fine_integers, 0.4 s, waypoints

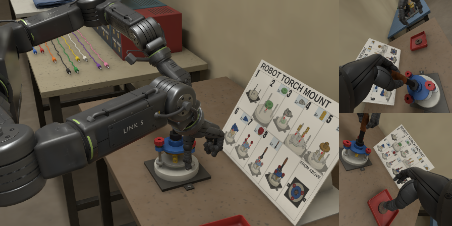R 504 -330 221, 0 0 -100, 87 50 0, 60, tips 13 3 104, 20 75 105, 5 75 105, -9 34 56, -18 33 50. L 525 -60 221, 2 -2 -100, -64 77 -3, 15, tips 13 -24 105, 18 -52 106, 3 -50 105, -10 -45 102, -23 -46 92. Base. Camera 260 -1041 715, 22 86 -46, 97 -25 -2
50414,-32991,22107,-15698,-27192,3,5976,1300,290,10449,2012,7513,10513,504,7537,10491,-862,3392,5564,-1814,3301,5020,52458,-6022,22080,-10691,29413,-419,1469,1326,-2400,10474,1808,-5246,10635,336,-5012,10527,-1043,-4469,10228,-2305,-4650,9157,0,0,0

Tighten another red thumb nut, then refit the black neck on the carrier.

50465,-33034,22090,-15695,-27185,-1,6007,1303,273,10447,2010,7528,10513,502,7551,10492,-862,3392,5566,-1789,3299,4949,52455,-6080,22315,-10690,29417,-410,1,1425,-3888,9978,1658,-3915,10118,356,-4816,10454,-1044,-4464,10229,-2298,-4646,9158,6,-1,-2
